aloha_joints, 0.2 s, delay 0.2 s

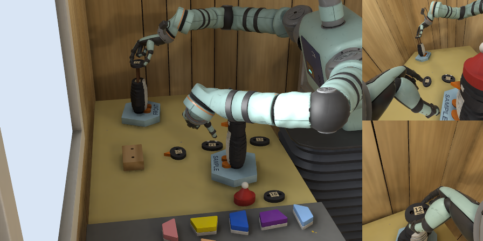R joints 76 65 -46 107 69 -91 143, 659 -214 203, 45 44 -78, 70 -71 0, 32, tips 13 9 105, 12 69 105, 6 38 53. L joints 84 85 -71 105 152 -61 -1, 490 198 152, -38 -32 -87, -64 77 0, 44, tips 13 0 104, 13 -77 105, 5 -36 62. Torso joints 150. Base. Camera 625 1424 805, -6 -89 -45, -100 8 -2
[1.460, 1.476, -1.237, 1.828, 2.644, -1.066, -0.016, 0.55, 0.013, 0.000, 0.104, 0.013, -0.077, 0.105, 0.005, -0.036, 0.062, 1.321, 1.137, -0.806, 1.864, 1.207, -1.594, 2.497, 0.39, 0.013, 0.009, 0.105, 0.012, 0.069, 0.105, 0.006, 0.038, 0.053, 0.150, 0.000, 0.000, 0.000]

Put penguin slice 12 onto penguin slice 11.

[1.460, 1.476, -1.237, 1.828, 2.645, -1.066, -0.016, 0.55, 0.013, -0.001, 0.104, 0.013, -0.078, 0.105, 0.005, -0.036, 0.062, 1.225, 1.119, -0.814, 1.851, 1.090, -1.458, 2.430, 0.20, 0.013, 0.020, 0.104, 0.014, 0.057, 0.104, 0.006, 0.038, 0.052, 0.150, 0.000, 0.000, 0.000]
